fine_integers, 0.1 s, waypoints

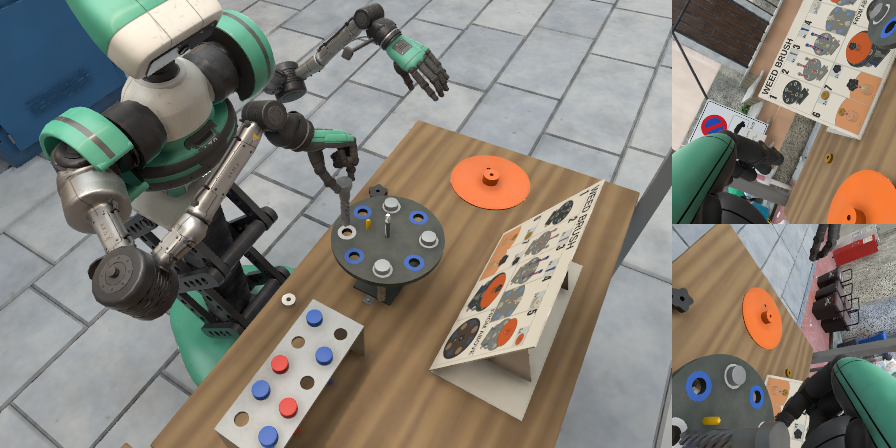R 433 39 302, 43 -9 -90, 19 98 0, 15, tips 15 25 124, 15 66 125, 7 45 63, -10 43 55, -22 42 51. L 419 450 253, 47 17 -87, -80 51 -33, 96, tips 15 12 123, 21 -106 124, 4 -106 125, -13 -107 122, -28 -104 102. Base. Camera 805 -538 966, -37 54 -76, 86 51 -5
43342,3864,30217,2564,26789,-630,1511,1462,2533,12409,1483,6577,12547,667,4511,6277,-1006,4337,5544,-2206,4206,5107,41879,44970,25270,-13407,22556,-1262,9600,1507,1198,12309,2111,-10565,12424,398,-10619,12530,-1256,-10690,12154,-2815,-10438,10222,0,0,0

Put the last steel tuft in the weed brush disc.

43381,3942,28799,2751,26824,-668,51,1552,3948,12052,1680,5209,12127,667,4515,6270,-1017,4365,5518,-2129,4124,5094,41889,44914,25313,-13407,22553,-1266,9600,1502,1195,12309,2112,-10563,12425,398,-10616,12531,-1257,-10692,12153,-2815,-10436,10223,1,2,0
